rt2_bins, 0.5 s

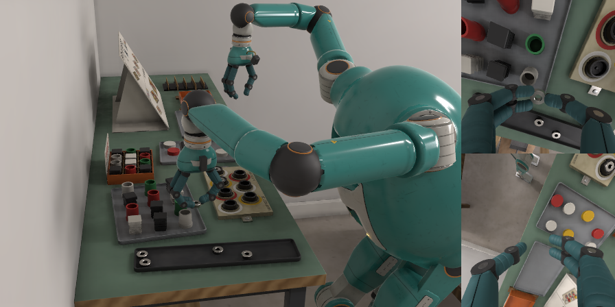R 325 -424 173, 1 1 -100, 89 46 1, 35, tips 0 -27 146, 12 25 146, -12 25 146. L 532 74 64, 4 2 -100, -97 -24 -4, 14, tips 0 17 129, 12 -13 131, -12 -15 131. Base. Camera 665 1119 651, -18 -90 -40, -98 19 2

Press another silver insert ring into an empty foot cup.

0 128 128 128 128 128 128 184 128 128 128 128 128 128 128 128 128 74 54 124 128 129 132 255 128 128 128 128 128 128 128 128 128 128 128 128
